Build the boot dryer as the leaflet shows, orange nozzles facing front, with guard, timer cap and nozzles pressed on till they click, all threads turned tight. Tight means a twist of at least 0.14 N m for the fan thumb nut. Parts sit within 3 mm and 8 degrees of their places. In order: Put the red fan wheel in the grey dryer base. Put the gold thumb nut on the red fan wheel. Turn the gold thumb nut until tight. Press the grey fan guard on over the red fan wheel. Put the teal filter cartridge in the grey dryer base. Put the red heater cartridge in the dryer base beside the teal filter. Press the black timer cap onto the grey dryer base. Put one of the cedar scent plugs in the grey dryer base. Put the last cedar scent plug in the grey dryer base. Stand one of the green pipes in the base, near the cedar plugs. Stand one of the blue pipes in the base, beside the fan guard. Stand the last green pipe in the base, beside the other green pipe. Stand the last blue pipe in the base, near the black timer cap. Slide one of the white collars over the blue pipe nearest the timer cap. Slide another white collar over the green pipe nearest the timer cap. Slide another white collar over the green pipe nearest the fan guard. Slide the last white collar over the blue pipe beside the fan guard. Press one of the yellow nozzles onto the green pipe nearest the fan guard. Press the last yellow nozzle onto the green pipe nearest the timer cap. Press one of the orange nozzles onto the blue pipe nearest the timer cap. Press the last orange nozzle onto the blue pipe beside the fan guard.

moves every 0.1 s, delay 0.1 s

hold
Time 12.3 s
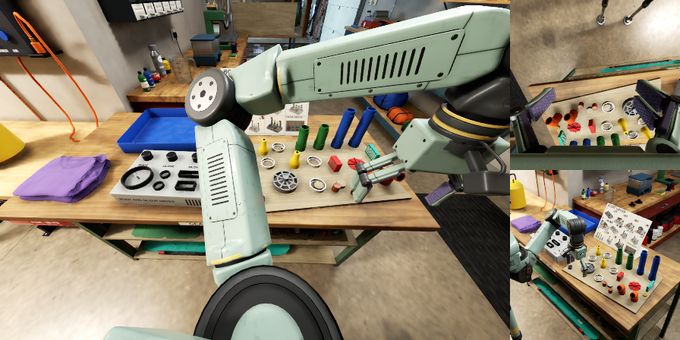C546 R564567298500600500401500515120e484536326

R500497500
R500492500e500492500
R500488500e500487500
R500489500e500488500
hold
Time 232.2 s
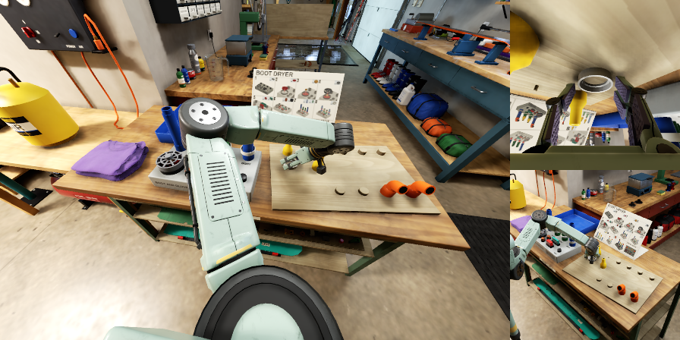C546 R538619380466580550417500444058e473549329

hold
hold
hold
R500496500
R500488500
R498476500
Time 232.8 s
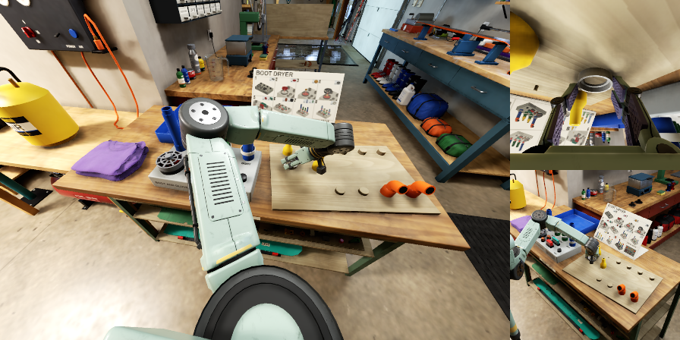C546 R538618380466580550417500444057e473548328

R495463500
R490453501e488482488
R484449502500501500500e481493489
R478449503e478494487
R475449503500501500500e480487483
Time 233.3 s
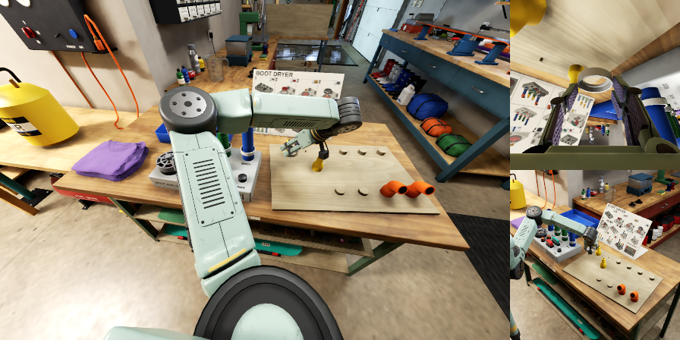C546 R533597380467580550416500445057e465542322

R476448503500502501500e483482481
R477448503
R474450503500501500500
R469451503500502500500
R463457504500503500500
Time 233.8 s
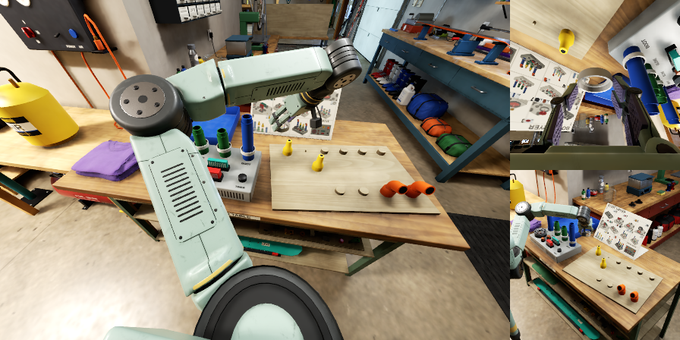C546 R519570381469580551415500448057e456533311

R458466505500504501500
R452476506501505501500
R447486506501505500500e466511476
R443494506500505500500e465517476
R443499506500505500500e468519476
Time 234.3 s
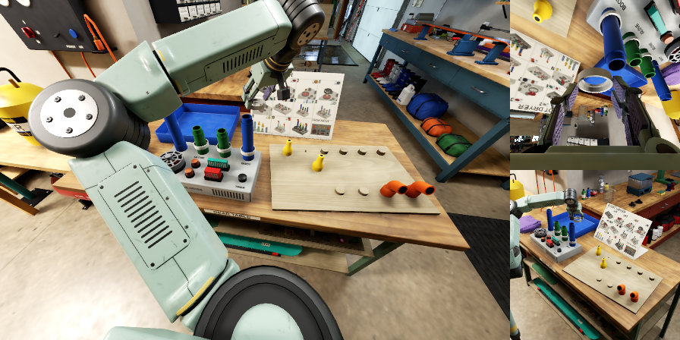C546 R495556384473580554411500455057e441536299

R443500506500506501500
R444500506500506500500
R443500506500506500500
R442500506500505500500
R443500506500505501500
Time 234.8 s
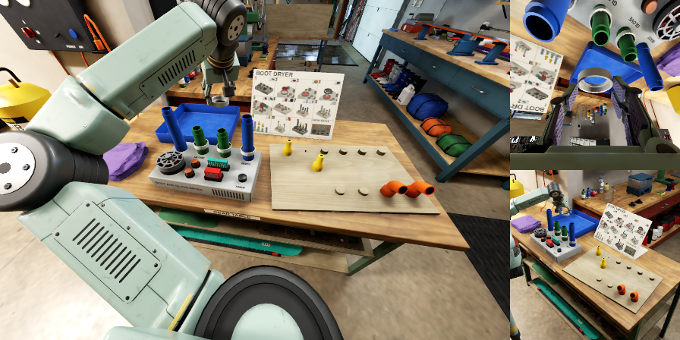C546 R465555387479580556406500465057e427545286

R444501506500505501500
R443501506501505500500
R443500506501505500500
R446500505500504500500e493513493
R452501505500503501500e496508496
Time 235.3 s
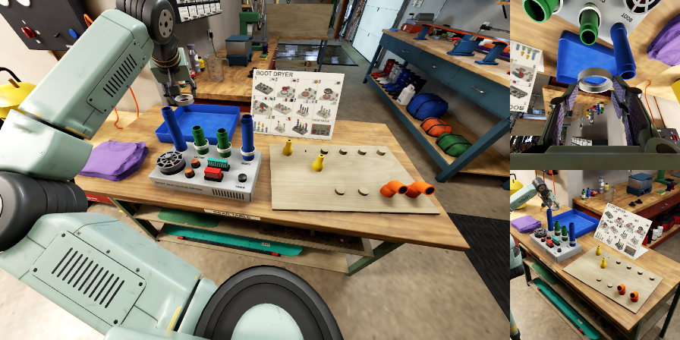C546 R435556390485580558403500474057e422552280

R464504504e497503494
R480508502e497502494
R493509501
hold
hold
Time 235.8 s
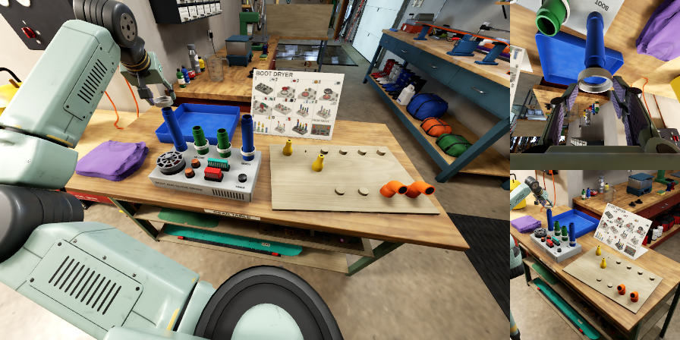C546 R422559392485580558403500476057e420554278

hold
hold
hold
R500507499503500501500
R501514497507500502500
R500516497508500502500
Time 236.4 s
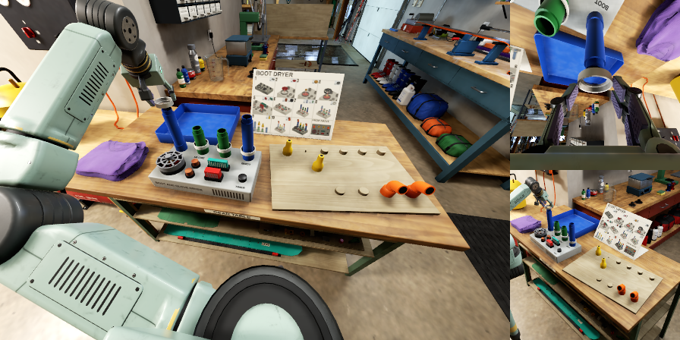C546 R422561391484578560403499476057e419557275

R501513497508500501500
R501510498
R500508499
R499504502
R499502503
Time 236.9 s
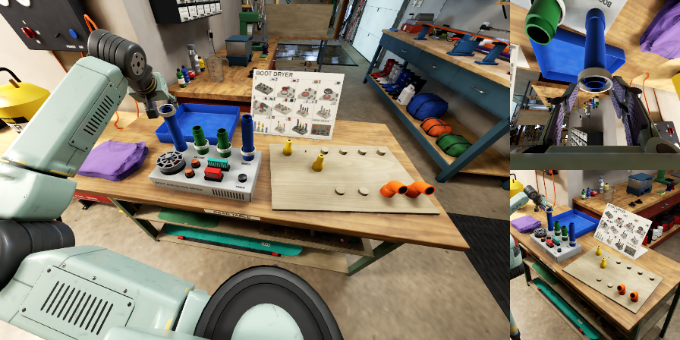C546 R423566391483572567403500476057e416562270

R500502502499500500500
R500503501498500500500
R500504501496500500500
R500504501495500499500
R500503500496500499500
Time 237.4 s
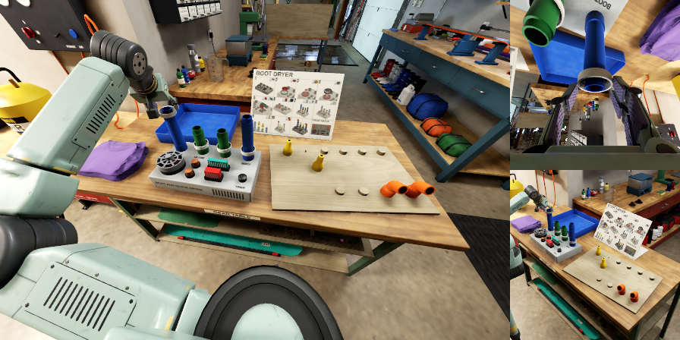C546 R423568391483575564403499476057e417561273

R500501500
hold
hold
R500507500498500500500
R500516501496500499500
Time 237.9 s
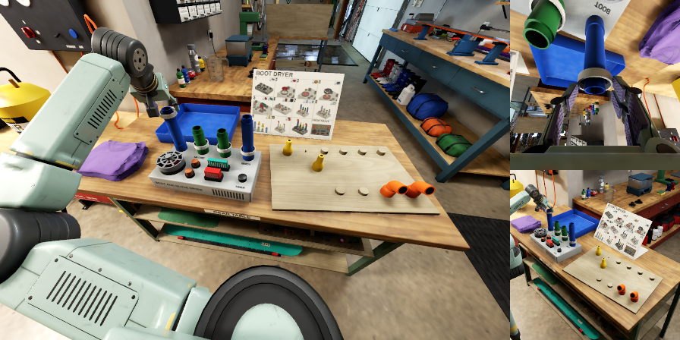C546 R423570391484578561403499476057e417561274

R500527501496500499500
R500534501
R500538500499500500500
R500539500
R499538500
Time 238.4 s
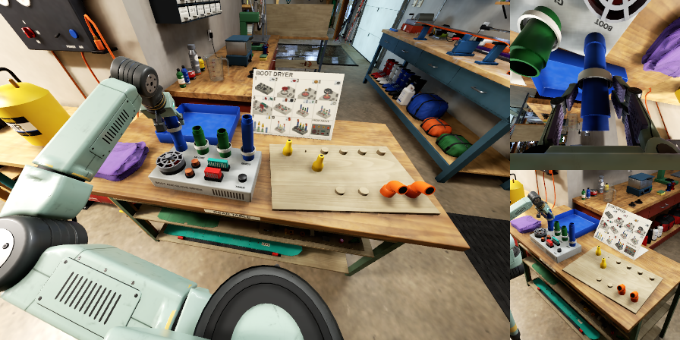C546 R422586392485580558403499476057e416568273

R500536500
R500528499
R500519499
R500510500
hold
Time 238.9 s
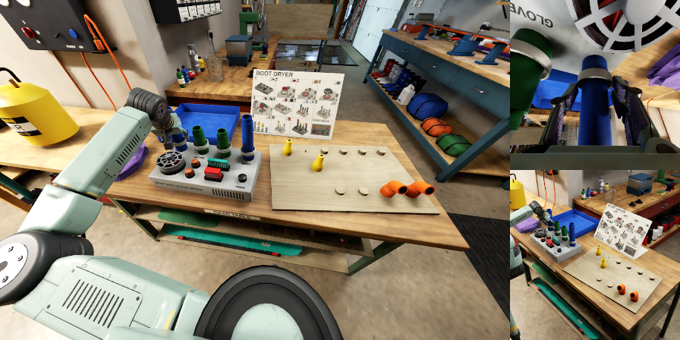C546 R422599392485580559403499476057e415575271

hold
R500502500500500500515
hold
hold
hold
hold
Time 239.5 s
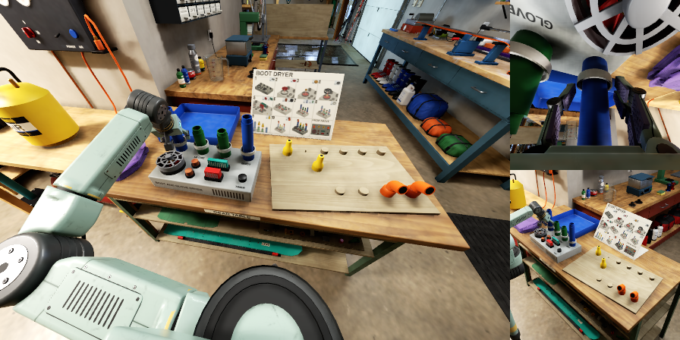C546 R422599391485580559403500476072e415575270

hold
R501497497e500501500
R502493491e499500495
R504487481e497498487
R507479471500501499500e496493479
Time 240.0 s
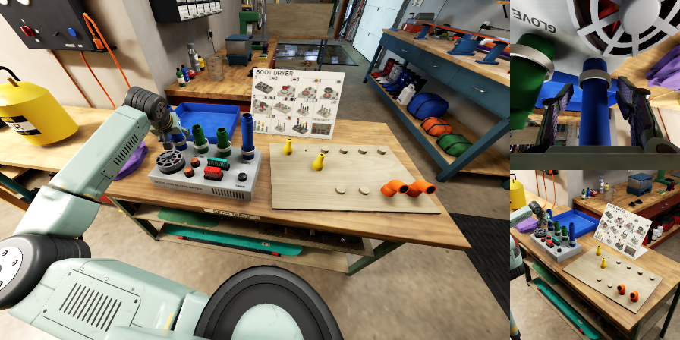C546 R423596387485580558403499476072e414574267

R509472467
R509467469
R514460479499499500500
R520457492498499500500
R531464504496497499500
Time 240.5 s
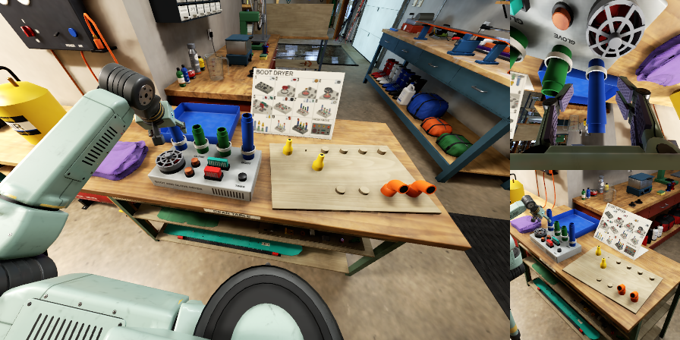C546 R430578375485580558403500476072e414564261

R543473510494495498500
R549482512493494498500
R552485513492493497500
R553487513491492497500
R553488512490492496500e528475547
